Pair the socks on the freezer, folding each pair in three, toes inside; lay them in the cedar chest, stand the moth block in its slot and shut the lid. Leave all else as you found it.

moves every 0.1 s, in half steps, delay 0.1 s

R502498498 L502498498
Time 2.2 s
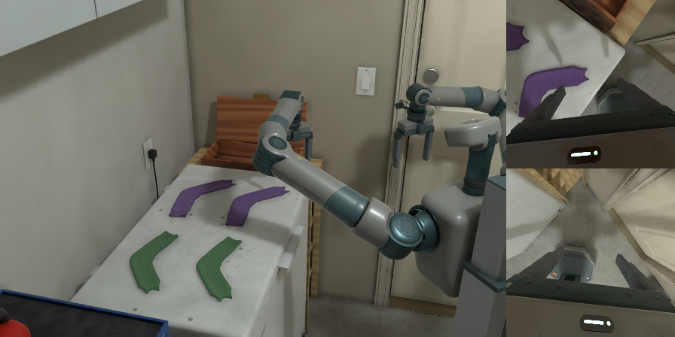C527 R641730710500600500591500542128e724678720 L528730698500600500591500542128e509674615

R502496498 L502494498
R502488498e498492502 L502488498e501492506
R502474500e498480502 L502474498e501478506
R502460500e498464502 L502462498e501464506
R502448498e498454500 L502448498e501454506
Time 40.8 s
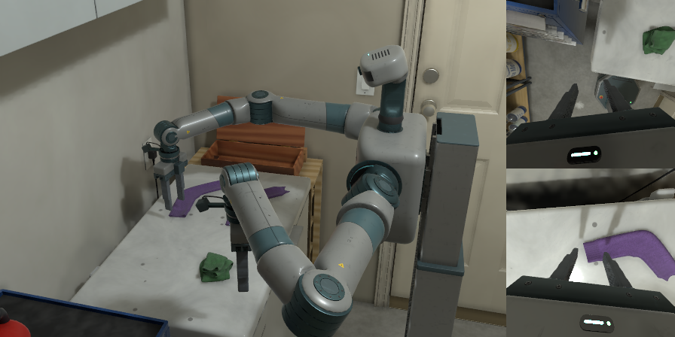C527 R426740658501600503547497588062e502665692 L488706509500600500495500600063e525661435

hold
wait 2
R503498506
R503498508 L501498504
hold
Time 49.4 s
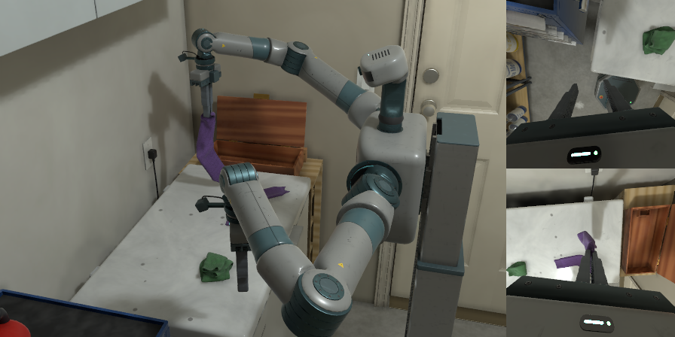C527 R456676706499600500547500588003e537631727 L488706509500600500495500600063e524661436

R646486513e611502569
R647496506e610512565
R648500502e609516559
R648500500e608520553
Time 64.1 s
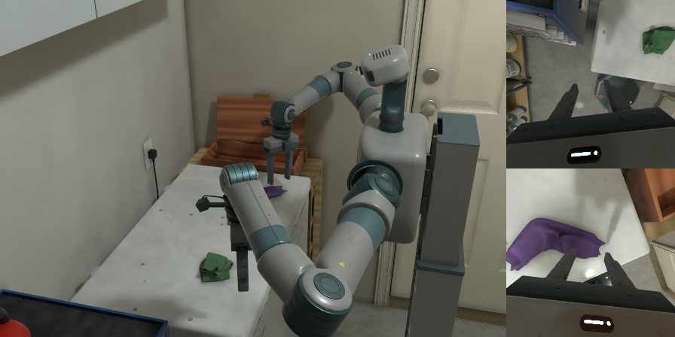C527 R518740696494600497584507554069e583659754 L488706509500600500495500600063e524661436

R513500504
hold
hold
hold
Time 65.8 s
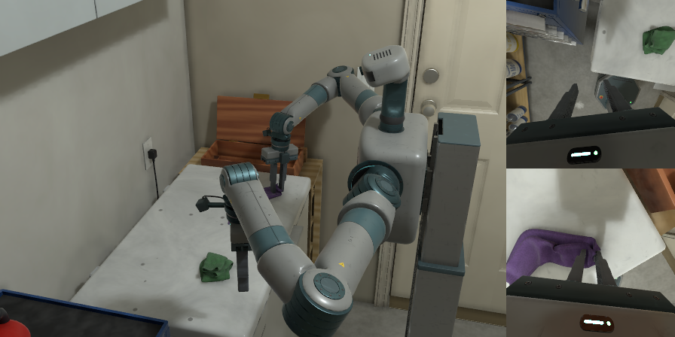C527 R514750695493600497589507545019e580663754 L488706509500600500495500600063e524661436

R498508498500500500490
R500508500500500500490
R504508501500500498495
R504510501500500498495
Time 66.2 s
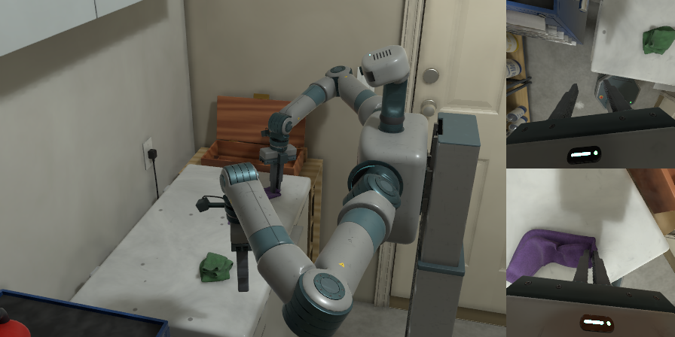C527 R513750695493600497589508545005e578663754 L489706509500600500495500600063e524661436

hold
R502504502501500496500
R495478497508492487500
R484448488514482473500
R468426477521474466500e364438449
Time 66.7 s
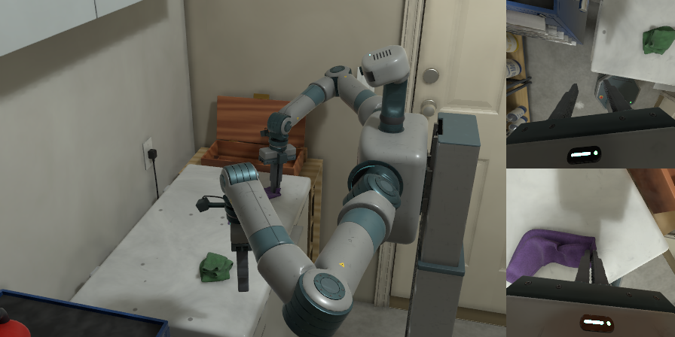C527 R513750695495600498589506546005e576663753 L489706509500600500495500600063e524661436

R454420465524472464490e343432432
R442434457526470463500e332436414
R433452450529470465500
R430480446531470465500
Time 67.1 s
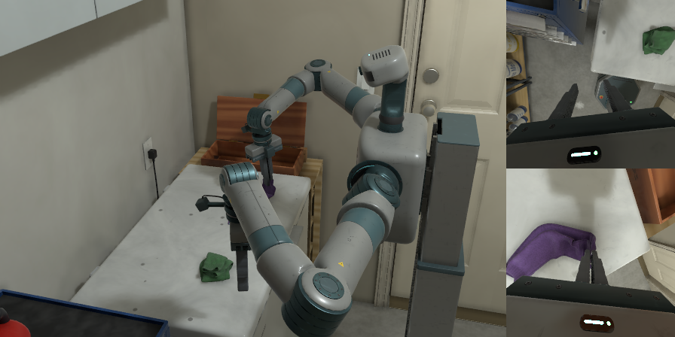C527 R508740691511599508582486556004e553653744 L488705510500600500495500600063e524661436

R429504449533468466500
R440536455535466466500
R454556465535468468500
R474550478527476477500
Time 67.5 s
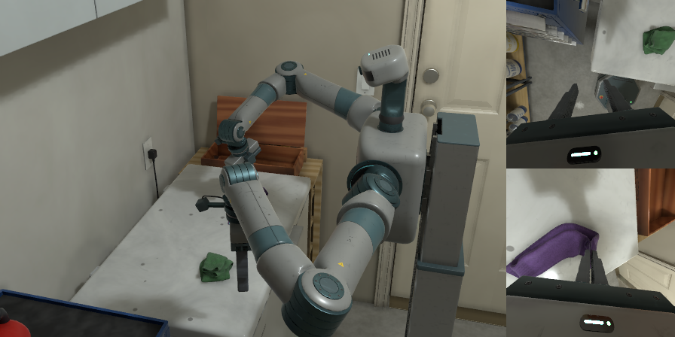C527 R495738682530590531563457565004e526651724 L488706509500600500495500600063e524660436

hold
R498510498
hold
R502500502
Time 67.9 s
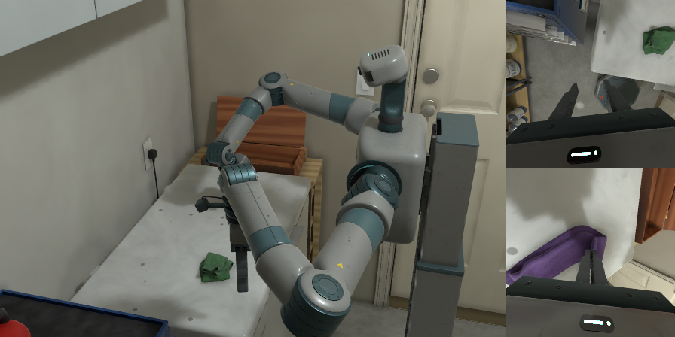C527 R491744679535583544551444565004e515655712 L488706509500600500495500600063e524660436

hold
hold
hold
hold
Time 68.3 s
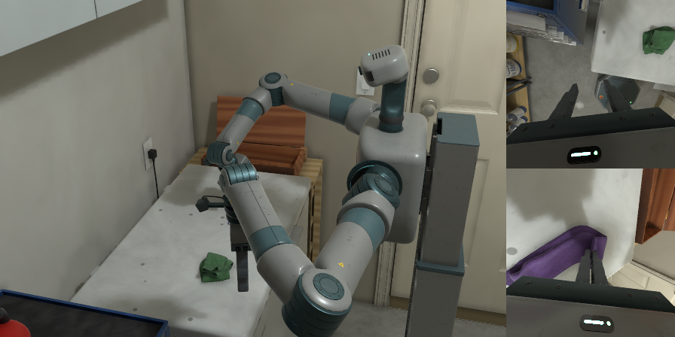C527 R491744679535583544551444565004e515655712 L488706509500600500495500600063e524661436

R502498502500500500528
hold
hold
hold
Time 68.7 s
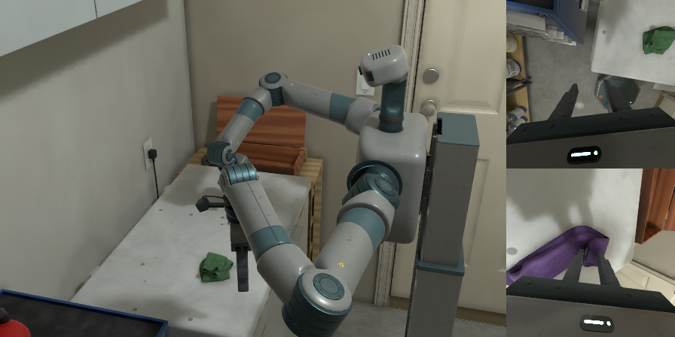C527 R491744679535583544551444565032e515655712 L488706509500600500495500600063e524661436

R502498500500500502506
R494488491486500512500
R484474476468498526514e545476551
R470458452453492534500e557470564
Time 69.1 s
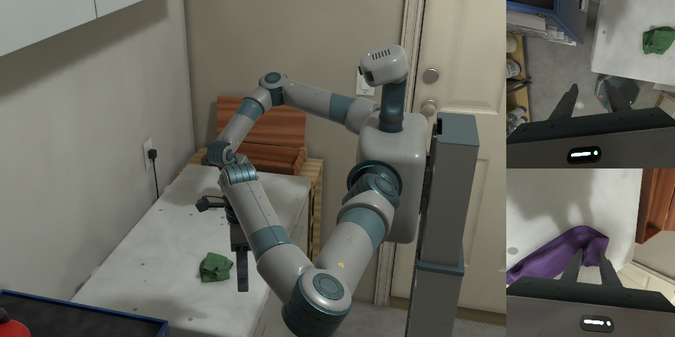C527 R491744679534584543552445566038e515655713 L488706509500600500495500600063e524661436

R462446427449484537506e551474554
R461454397452464530500e522484521
R465470374461444521506
R472498363470430513500
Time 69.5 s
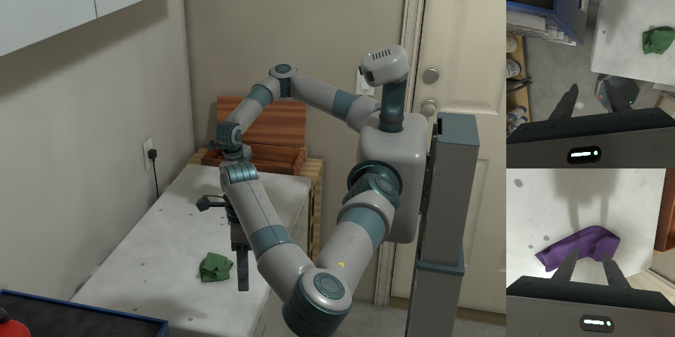C527 R485737669514597522553474581058e523650721 L489705509500600500495500600063e524661436

R478518366475428508500
R488528399481444505500
R495522442
R500514478
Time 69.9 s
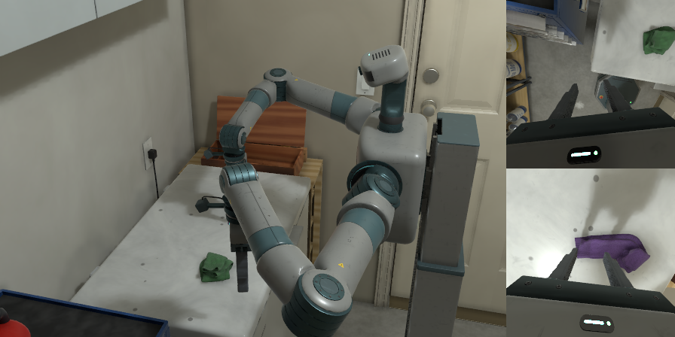C527 R480737649503599511523489597064e517653715 L488706509500600500495500600063e524661436

hold
hold
hold
R507526503500496500500
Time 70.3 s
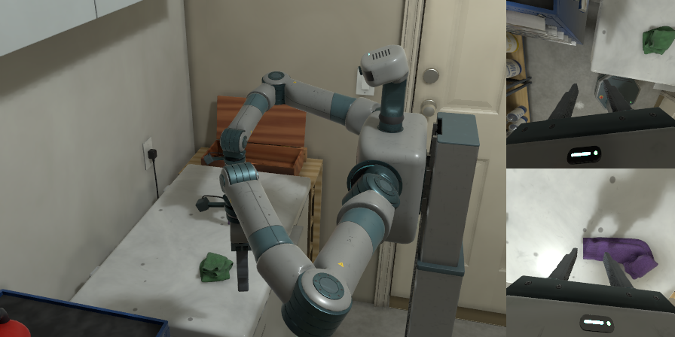C527 R480740644501600507514493599064e516655714 L488706509500600500496500600063e524660436

R509550505
R511564504500496500500
R507558503e496532499
R505538503
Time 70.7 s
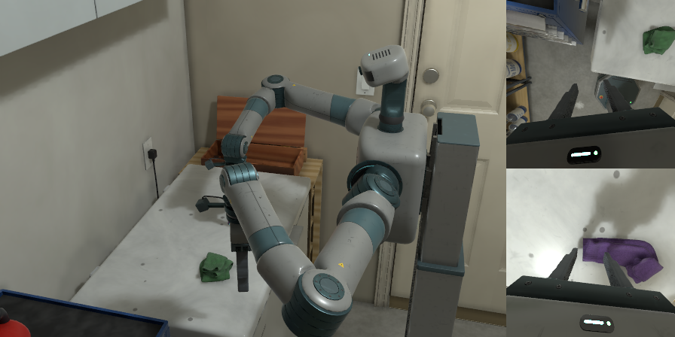C527 R481746645501600507513493599064e516659714 L488706509500600500495500600063e524661436

R505520503500498502475
R504508513
R505508528500500500463
R506508538
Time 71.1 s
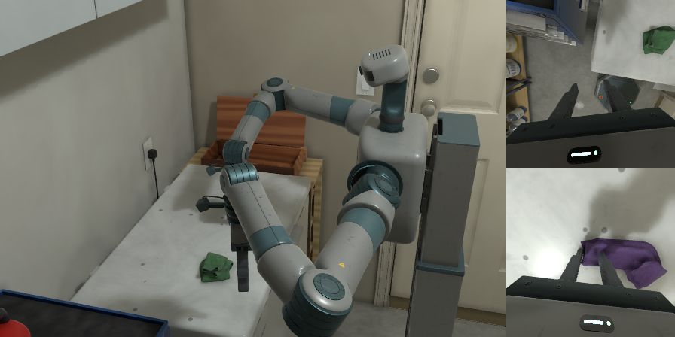C527 R481750645500600507512493599039e516661715 L489706509500600500495500600063e524661436

R508510537500500498493
R507510531500500500493
hold
hold
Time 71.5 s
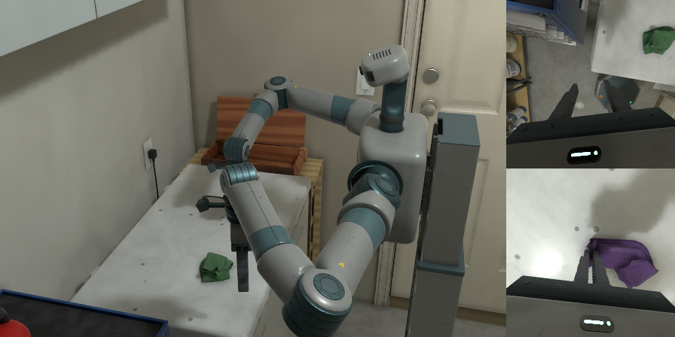C527 R482750650500600507512493599008e519661718 L489706509500600500495500600063e524660436

hold
hold
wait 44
R505504507498502498500
R509472517486512500500
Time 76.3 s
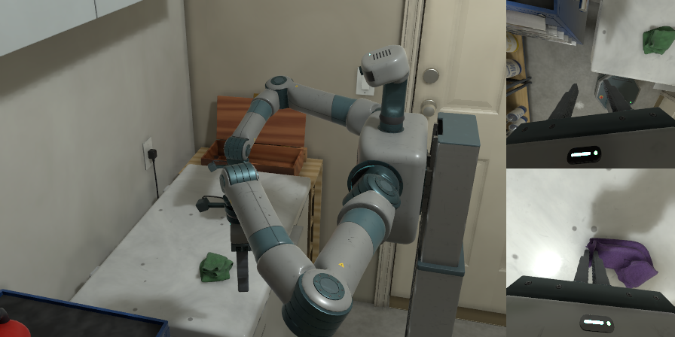C527 R482750651500600507512493599008e520661719 L488706509500600500495500600063e524660436

R513436532472524505500
R521412551463532508500
R529406568459534511500
R536422585458536513500e663498615
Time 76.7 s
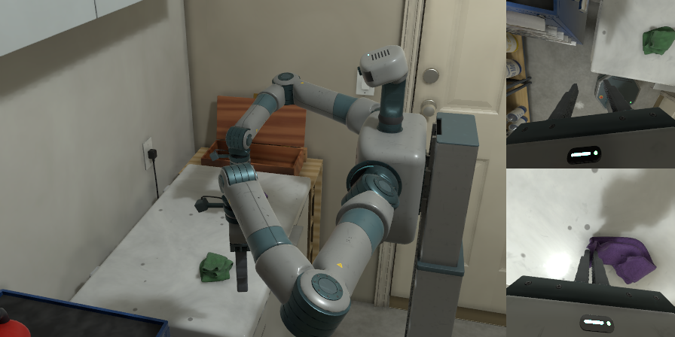C527 R482745654499600498520502598007e529660729 L488706509500600500495500600063e524661436

R540442597458536515500
R541472603458538517500
R541502603457538519500
R535538590455540524500
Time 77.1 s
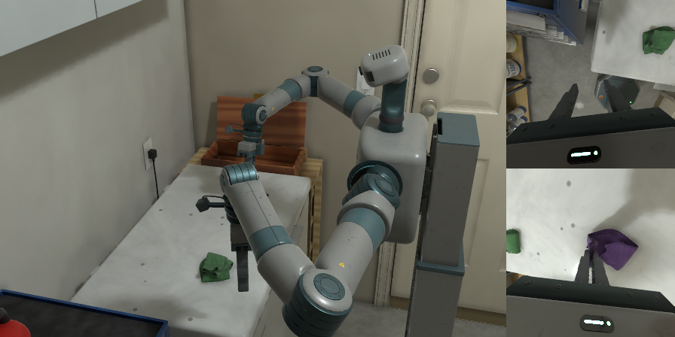C527 R488733667489596476537526589007e558661747 L488706509500600501495499600063e524661436

R528564572457540525500
R520556545469532521500
R510532525
hold
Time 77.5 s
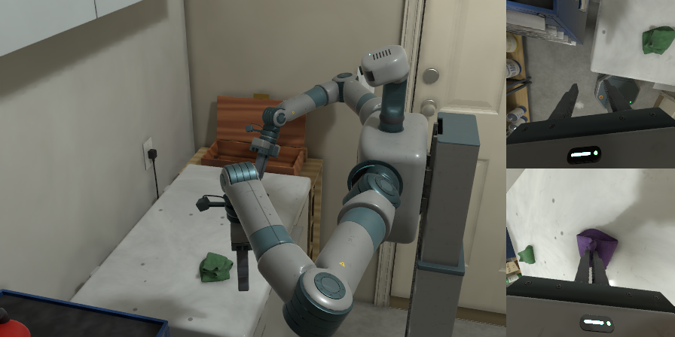C527 R494740682468584457551554567006e586671755 L489705510500600500495500600063e524661436

hold
hold
hold
R504500499
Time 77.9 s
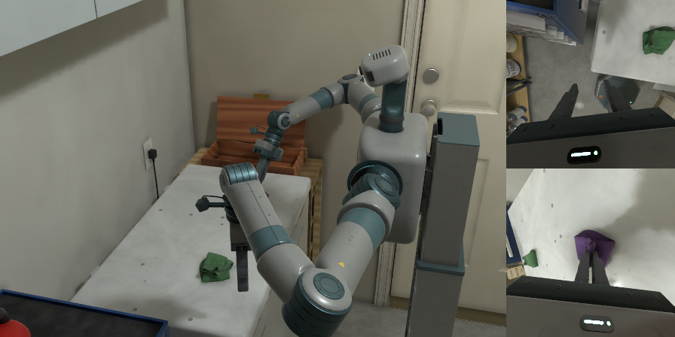C527 R494742683464582456552557564006e590672756 L488706509500600500495500600063e524661436

hold
R502500500500500500517
hold
hold
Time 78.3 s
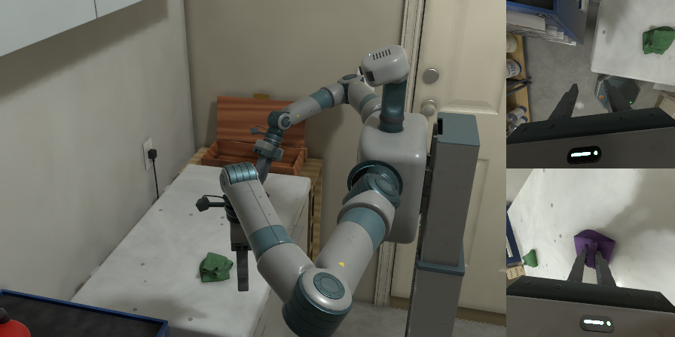C527 R494742683464582456552557564023e590672756 L488706509500600500495500600063e524661436

R502498500
R509496507500500500505
R528494532
R545484553504502497520
R550462561516506487500
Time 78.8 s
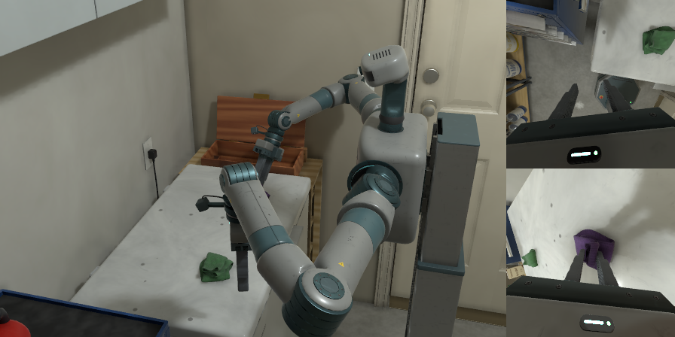C527 R495741684464582456552557564028e592672756 L488706509500600500495500600063e524661436

R539444550527518477513e498464502
R517444528530540471500e453460496
R495456507527562469512e420460495
R482470491522578472500e395466487
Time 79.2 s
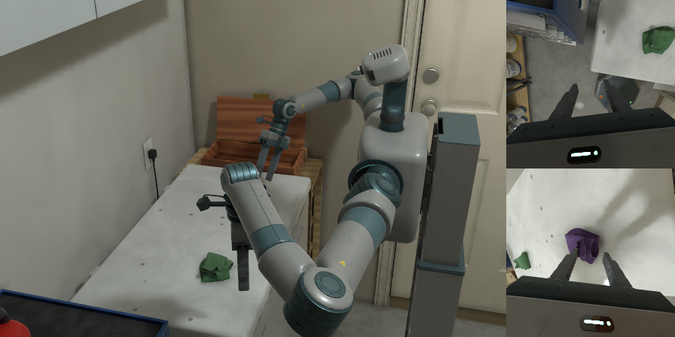C527 R502735693469590468562544565062e596667756 L489705510500600500495500600063e524660436

R477478482516586475511e383466481
R476484476513590478500
R477486473508590476511
R479486471504592477500
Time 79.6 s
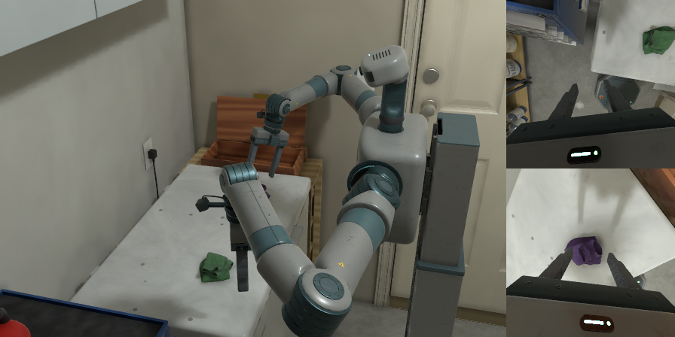C527 R498731691475596490591527533085e579662754 L488706509500600500495500600063e524661436

R479486471502592475511
R481488469498592476500
R480494467496590476511e408480458
R480506465493590479500
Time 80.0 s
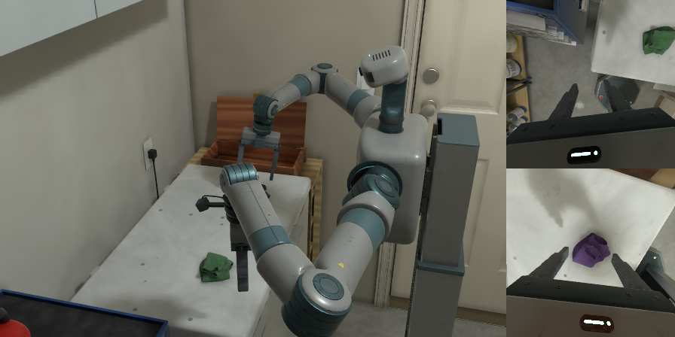C527 R495729686487599502598513483106e560658748 L488706509500600500495500600063e524661436

R482516466491580481500
R490520477494556487500
R496516488
R499508496
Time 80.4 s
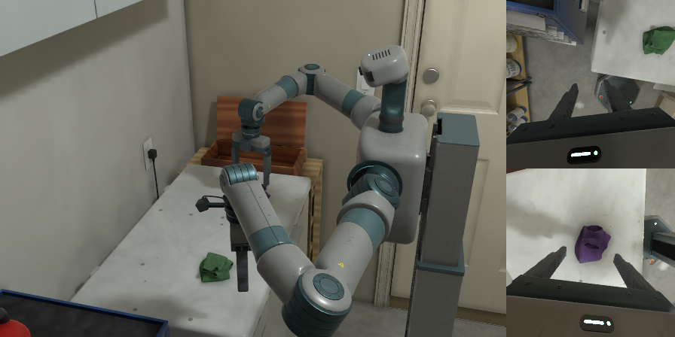C527 R491731680499600501581501441117e549658742 L488706509500600500495500600063e524661436

hold
hold
hold
R491502483484500513460
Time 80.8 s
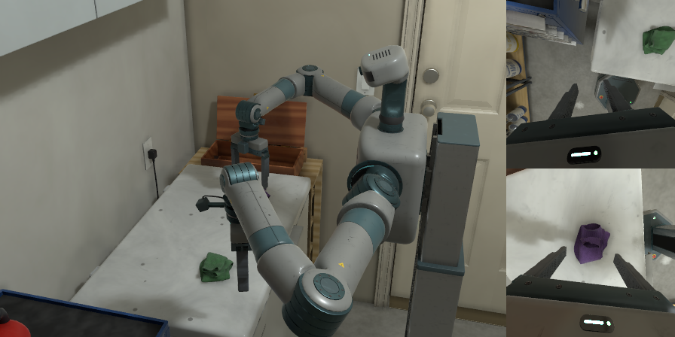C527 R491732680500600501578500438117e548658742 L488706509500600500495500600063e524661436

R480506465471500523460
R474514454462500530460
R477520457462500530460
R488532474471500521460
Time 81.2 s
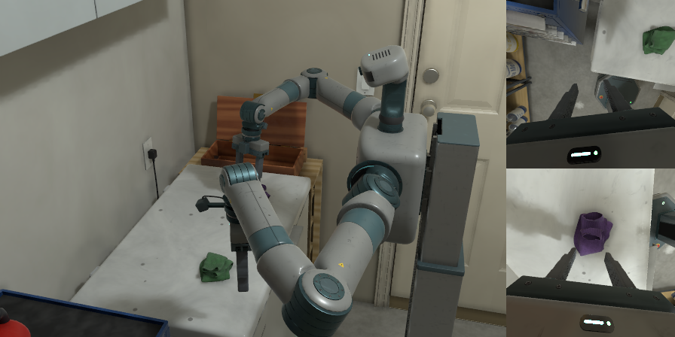C527 R488734675489598487578500438056e553662745 L488706509500600500495500600063e524661436

R499538494484500513475
R517534517
R530524536e550506522
R542514548e563500524
